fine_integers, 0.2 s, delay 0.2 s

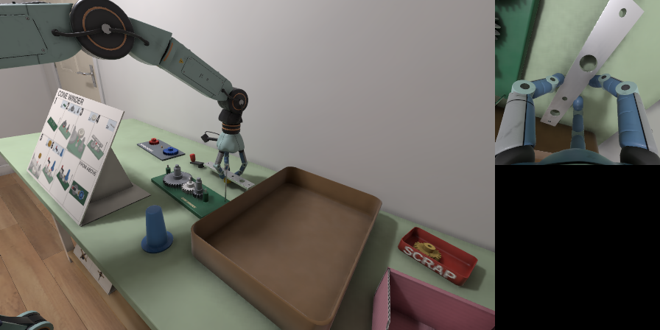R 605 -282 37, 0 0 -100, 97 -24 0, 40, tips 0 -31 147, 22 14 145, -22 14 146. Base. Camera 3 -645 403, 81 40 -43, 47 -88 8
60481,-28241,3692,24711,19393,4,3978,0,-3103,14663,2242,1426,14545,-2195,1405,14590,0,0,0

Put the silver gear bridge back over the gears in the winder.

55761,-22246,7988,24819,19308,-102,2268,0,-1971,14343,1544,845,14243,-1380,832,14181,-3,-19,0
